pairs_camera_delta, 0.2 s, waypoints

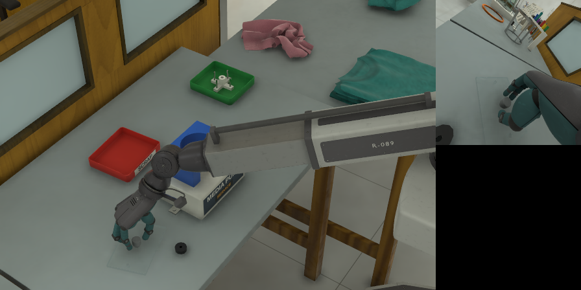R -200 232 1694, 2 74 68, -87 34 -34, 31, tips 15 24 121, 24 70 123, 6 71 122, -8 30 71, -18 32 65. Base. Camera 1337, -2 -74 -67

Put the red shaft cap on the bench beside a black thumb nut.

position x=+0 y=-1 z=-1 grip=+3 thumb thumb_x=+1 thumb_y=-2 thumb_z=+1 index index_x=+0 index_y=+2 index_z=+1 middle middle_x=+0 middle_y=+2 middle_z=+1 ring ring_x=+0 ring_y=+1 ring_z=+2 little little_x=+0 little_y=+1 little_z=+2 | base forward=+0 left=+0 turn_left=+0.0
